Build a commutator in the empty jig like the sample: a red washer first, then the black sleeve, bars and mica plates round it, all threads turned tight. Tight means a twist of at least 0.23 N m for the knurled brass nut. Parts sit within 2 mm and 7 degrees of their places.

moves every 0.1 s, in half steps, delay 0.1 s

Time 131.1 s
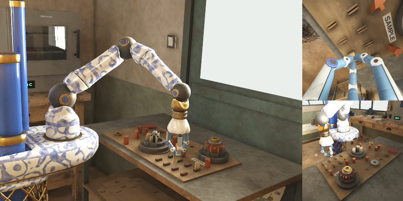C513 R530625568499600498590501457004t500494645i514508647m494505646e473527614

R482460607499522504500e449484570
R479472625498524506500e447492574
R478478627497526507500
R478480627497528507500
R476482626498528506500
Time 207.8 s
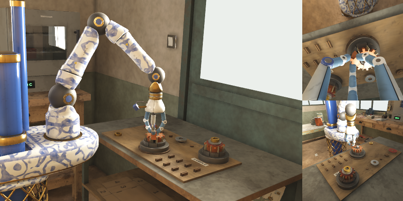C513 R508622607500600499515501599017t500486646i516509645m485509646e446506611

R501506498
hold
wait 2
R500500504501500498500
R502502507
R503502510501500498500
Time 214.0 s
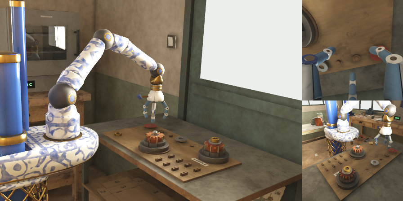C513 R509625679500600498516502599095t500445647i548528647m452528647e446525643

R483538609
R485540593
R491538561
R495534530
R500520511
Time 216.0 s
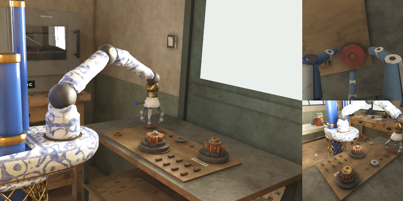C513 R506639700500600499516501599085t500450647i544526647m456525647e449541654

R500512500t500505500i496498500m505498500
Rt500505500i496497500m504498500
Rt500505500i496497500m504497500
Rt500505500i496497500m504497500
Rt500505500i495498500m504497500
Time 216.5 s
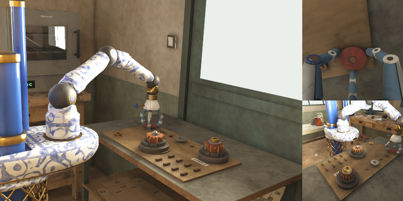C513 R506642700500600499516501599071t500458647i539522647m462522647e449542654

Rt500501500i495498500m504498500
R500500500t500501500i498499500m502499500
Rt500504499i495497499m505498499
Rt500505499i496497499
hold
Ri496497499
R500496500m504497499
R500480496
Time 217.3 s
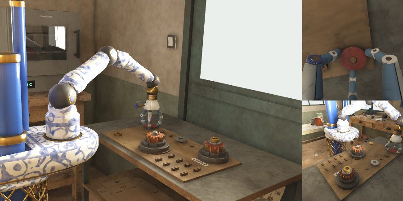C513 R506641700500600499516501599067t500459647i537521647m465520647e449542654

R501462487
R502452456e486456481
R505454422e484438466
R506456393
R507460374
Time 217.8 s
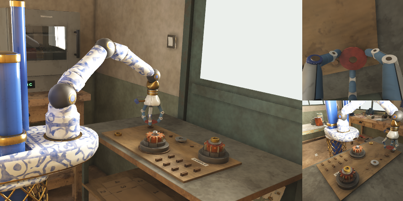C513 R507631685501600500516500599067t500459647i537521647m465520646e446529647

R508460366
R507460363
R506462365
R507462363
R509462364e489460440
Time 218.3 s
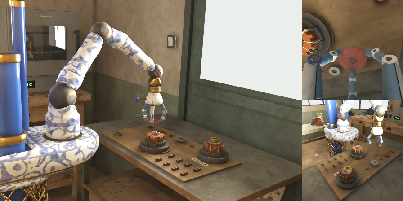C513 R508621650501600500516500599067t500459647i537521647m465520646e444512628

R509466364i496496499m504498499
R508482376
R505498395
R504516431
R503526465
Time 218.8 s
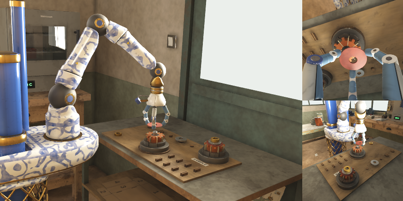C513 R510617622500600500516500599067t500459647i537521647m465520646e444506616

R503522488
hold
R498500499498500499500
hold
hold
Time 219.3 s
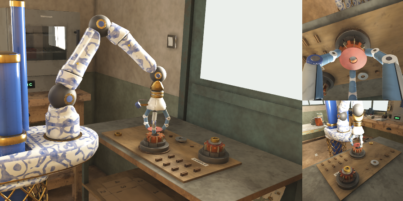C513 R510620619500600499516501599067t500459647i537521647m465520646e446507616

R503502499
R503506499
R503512499
R500514500
R500514500
R500512500
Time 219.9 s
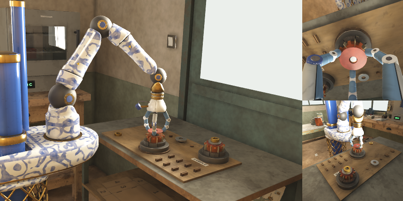C513 R510623619500600499516501599067t500459647i537521647m465520646e447508617

R500508500
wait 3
Rt500502500i498498500m501499500
Rt500501500i499500500m501500500
Rt500499500i501501500m499500500
Rt500498500i502501500m499501500
Rt500497500i502501500m498501500
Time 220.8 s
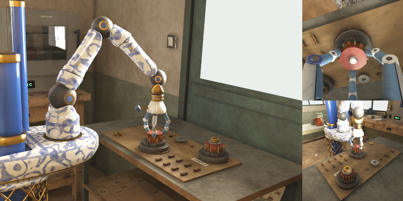C513 R510624619500600499516501599070t500458647i539522647m464521646e448509617

Rt500497500i503501500m497502500
Rt500494500i504503500m494503500
Ri503502500m495503500
hold
hold
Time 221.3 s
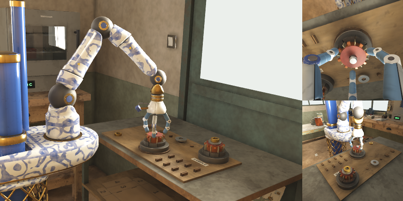C513 R510624619500600499516501599081t500451647i542524647m458524646e448509617

R500490500
R500474500
R512468509
R533476526
R556494548
R578512565
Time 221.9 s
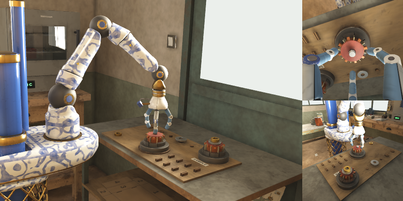C513 R515619623500600499516501599081t500451647i542524647m458524646e450511619

R591524575e566570552
R597532581e570584551
R590540576e568586540
R578548565503500499500e564586529
R555550545
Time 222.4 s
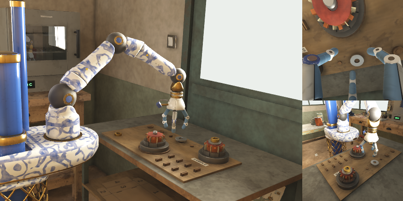C513 R536625640499600498516502599082t500451647i542524647m458524646e464527629

R531546525
R512530509
R504514501
hold
hold
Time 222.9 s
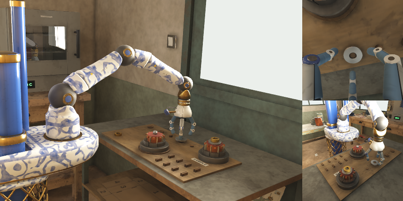C513 R544635647500600499516501599082t500451647i542524647m458524646e472539632

hold
R499508502t500505500i496498500m504497500
R499516502
R500522500t500505500i496498500m504498500
R501522498t500505500i496498500m504498500
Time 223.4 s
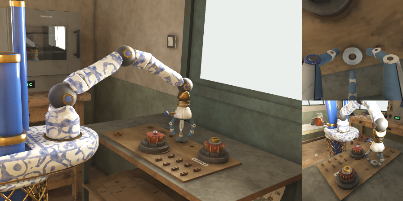C513 R544638647500600499516501599073t500456647i539522647m461522646e472540633

R500518500t500505500i495498500m504498500
R500512500t500505500i495497500m504498500
R500506500t500506500i495497500m504498500
Rt500506500i495497500m504498500
Rt500506500i495497500m504498500
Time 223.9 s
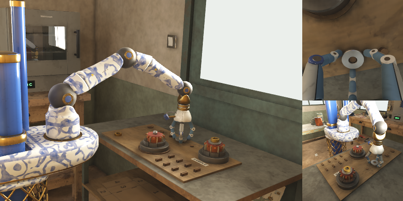C513 R544641647500600499516501599060t500463647i533519647m466520646e473541633

Rt500506500i495497500m504498500
Rt500500499i499499500m504498500
Rm504497500
Rt500505499i495497499m502498500
Rt500511497i489493496m508495497
Rt500516496i482490494m514492495
Rt500516495i481489492m517491493
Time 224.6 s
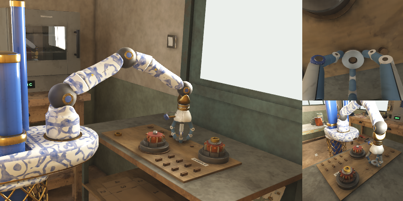C513 R544641647500600499516501599051t500468646i529518647m471517646e473541633

R500496500i482489493m516491494
R498480499
R493458495
R474438479
R452428459
R430428442
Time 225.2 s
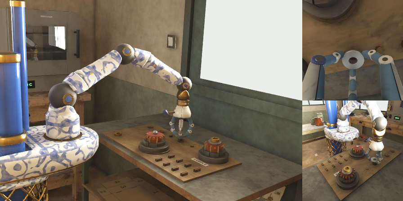C513 R540631644500600499515501599050t500468646i529518647m471517646e467530630

R416436430e427410467
R407444425
R407452425
R417470433
R430490442497500503500
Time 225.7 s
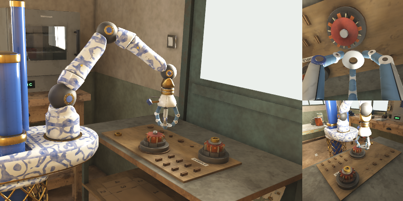C513 R518617626501600500516500599050t500468646i529518647m471517646e448509618

R455510463
R479522481
R494518493
hold
Ri483488493m516491494
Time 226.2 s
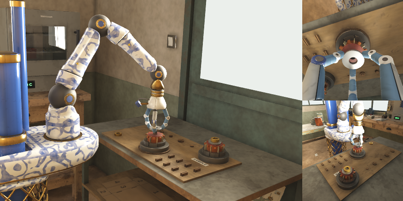C513 R510619619500600499516502599050t500468646i529518647m471517646e446507616

hold
R500500500
R500502500
R501506498
R501510498
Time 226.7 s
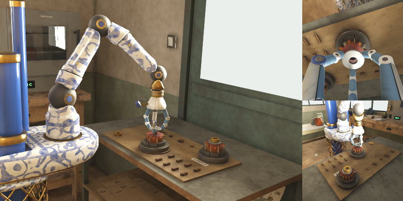C513 R510620619499600498515502599050t500468646i529517647m471517646e446507616

R501514498
R500514500
R500514500
hold
hold
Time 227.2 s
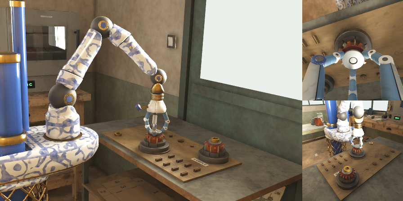C513 R510624619499600498516502599050t500468646i529517647m471517646e448509617

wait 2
R500500500t500511497i487491496m512493496
Rt500504499i495497499m504497499
Rt500499500i501500500m499500500
Rt500499500i501501500m499501500
Rt500498500i501501500m499501500
Rt500498500i502501500m498501500
Rt500494500i505503500m495503500
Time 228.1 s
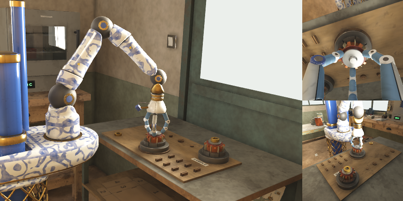C513 R510624619499600498515502599056t500465647i531519647m469518647e448509617

Rt500494500
Ri503501500
hold
R500496500
R498480499
R494462504500494500500
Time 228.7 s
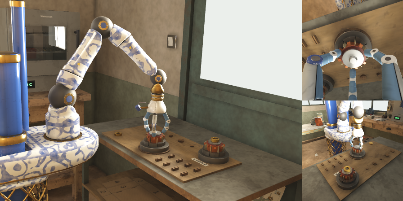C513 R510623619499600498515502599066t500459647i536520647m465521646e447508617

R477460521500484500500
R453474542499470502500
R429498565500448500500e455482499
R413518580502428501500
R403532587502414501500
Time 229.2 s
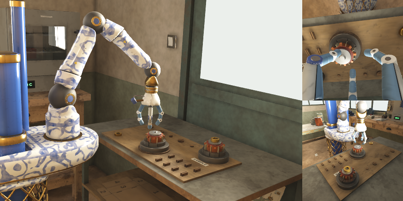C513 R499618630500600498486502599066t500459647i536520647m465521646e437503615

R401538588500406500500
R403540588500406500500
R403540587501410503500
R411540579501424503500
R424540567502442501500
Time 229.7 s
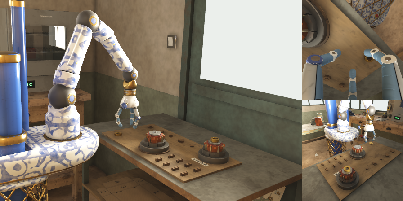C513 R475627651500600498422501562066t500459647i536520647m465521646e432503618

R450540545502464501500
R476534523502484501500
R493520508
R497506501502500501500
R501500498
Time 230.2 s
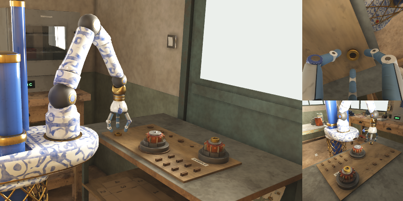C513 R464636661500600499407501536066t500459647i536520647m465521646e433507626

hold
Rt500503500i497498500m502498500
R500508500t500505500i495497500m504497500
R500518500499500502500t500506500
R500524500t500506500i495497500m504498500e505512519
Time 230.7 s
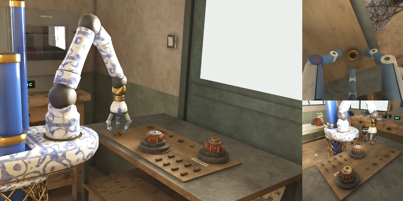C513 R464637661500600499407500536059t500463647i532519647m467519647e434508627

R500522500t500506500i495497500m504498500
R500518500t500506500i495497500m504498500
R502512501t500506500i495497500m504498500
Rt500506500i495497500m504498500
Rt500506500i495497500m504498500
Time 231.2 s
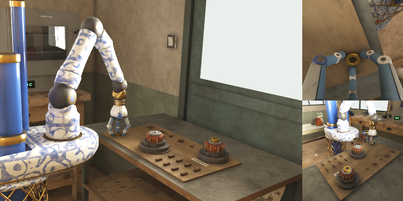C513 R464642661499600499407500536044t500472647i526515647m472516646e435510630

Rt500506500i495497500m504498500
R500502500t500501499i494497499m504497500
Ri494497499m504497500
Ri494497499m501499500
Rt500505499i494497498m504498498
Rt500510497i488494495m510495496
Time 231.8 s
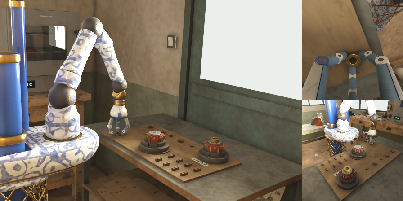C513 R464642661499600499407500536035t500476646i522513647m477513647e435510630

Rt500514495i483490491m516491492
Rt500513495i482490491m516491492
hold
Ri483491492
Rm516491493
hold
R501490498
R503470499500498500500
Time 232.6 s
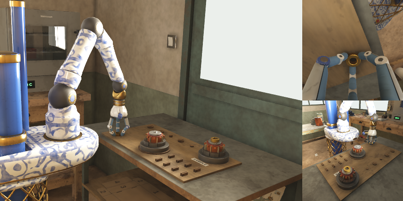C513 R464642661500600499407500536032t500478646i521512646m478513646e435510630

R517450485500494500500
R540438464500490500500
R564440441500484500500
R582448427500478500500
R592458418500474500500
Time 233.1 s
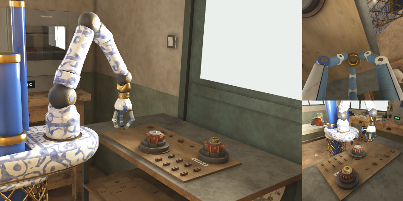C513 R474628652500600499404500527032t500478646i521512646m478513646e435503616

R596462415500472500500
R596464415498472499500
R596464415498472499500
R589470421498476499500e531506482
R580478428500482500500e532510489
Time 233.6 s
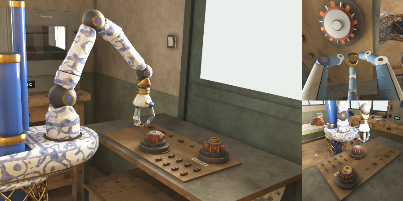C513 R499619630499600499400499502032t500478646i521512646m478513646e443503607

R560494446498488499500e532512491
R537510467498494499500e529510488
R517516485e521508491
Rt500513494i483492492
R500502500
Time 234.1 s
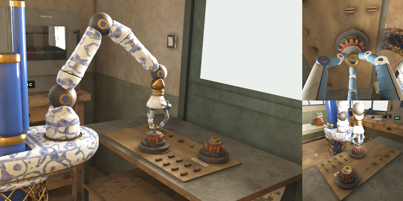C513 R510619620498600499400498495032t500478646i521512646m478513646e449505605

hold
hold
R500500500
R500502500
R503506499e507502492
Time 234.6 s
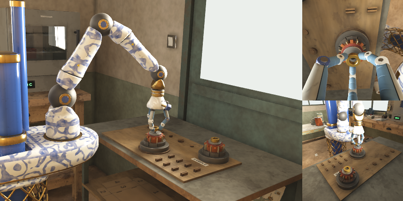C513 R510619620499600499400499495032t500478646i521513646m478513646e449506605

R503506499e509502488
R502504501503500499500
R499504502
hold
R500500500
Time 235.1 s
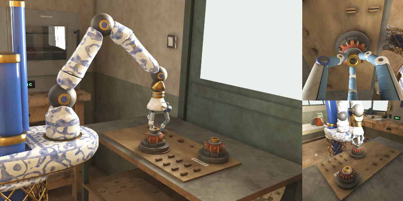C513 R510621620499600500400499495032t500478646i521513646m478513646e450506603

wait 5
R499500502500508500500
R497500501498546499500
R495502502498588499500
R495502502500608500500
R496502500500612500500i482494492m515492493
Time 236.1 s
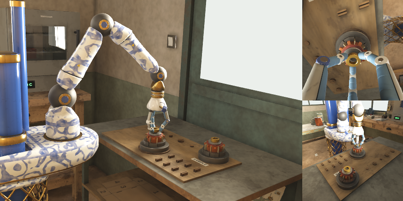C513 R510621620500600499407500536032t500478646i522511646m479513646e449506606

R497502501500616500500
R497500503500616500500
R497500503499614502500e493506529
R499502504499614502500
R499502504500614500500
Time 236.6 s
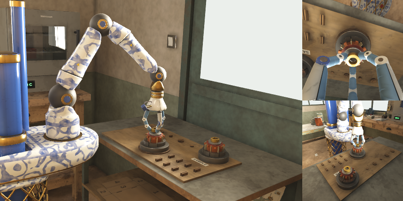C513 R510621619499600499484501599032t500477646i521512646m478513646e447507612

R499500502500614500500
R501500503500616500500
R501502503500614500500e492510536
R501502503500614500500
R501500503498614499500
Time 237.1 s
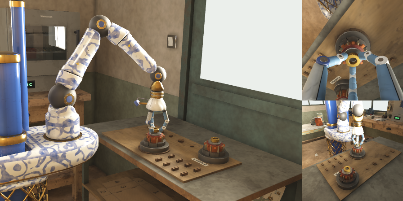C513 R509621619499600499577501564032t500478646i521512646m478513646e445508619

R502500501498614499500i484494493m516491493
R502502501500614500500
R502502501500614500500
R503500499500614500500e492520542
R503500499500614500500
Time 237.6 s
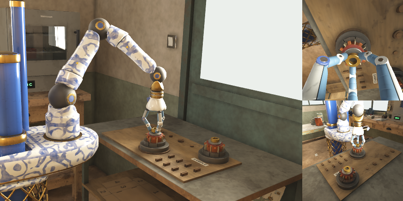C513 R510621620499600499594501466032t500478646i521512646m478513646e443512628

R501500498498614499500
R501500498498612499500
R501502498498614499500
R501502498500614500500e495532545
R499500497500614500500
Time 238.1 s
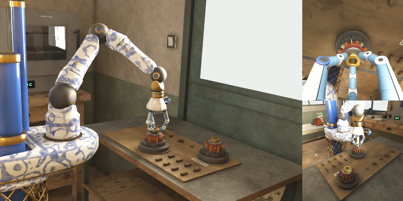C513 R510621620499600499517499402032t500478646i521512646m478513646e442519639

R499500497498614499500
R499502497497614501500
R499502497499614502500e497540540
R497502497500614500500
R496500499498612499500
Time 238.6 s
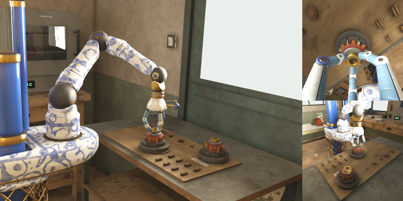C513 R510621620499600499431499428032t500478646i521512646m478513646e441526647

R496500499499614502500e499542534
R496502499499614502500
R497502501499606502500
R497500501500568500500
R497500501500526500500t500514494i483495493m514490493
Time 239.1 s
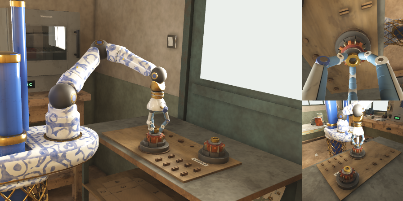C513 R510620619500600499404500527032t500478646i521512646m478513646e440537656

hold
hold
Rt500511496i487496496m511493496
R497500501499492502500t500504499i496498499m504498499
R497498501499450502500t500499500i501500500m500501500e498488493
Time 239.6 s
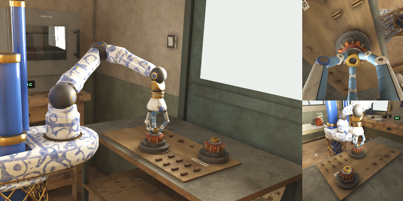C513 R510620619500600499405500532033t500477646i521513646m478512646e440537656

R497500501500406500500t500499500m499501500
R497500501500382500500t500499499i501501499m499501499
R498500499500378500500t500499499i502501499m498501499
R500500500502380501500t500497499i503502500m497502500e502460467
R500500500502380501500m498501500
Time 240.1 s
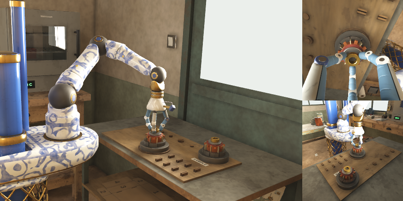C513 R510621619500600498410499456037t500474646i523514646m476513646e440529650

R500498500500380500500
R500498500500382500500t500498500
R500498500500380500500t500498501i501500500m499501501
R500500500500380500500e505468459
R500500500500380500500
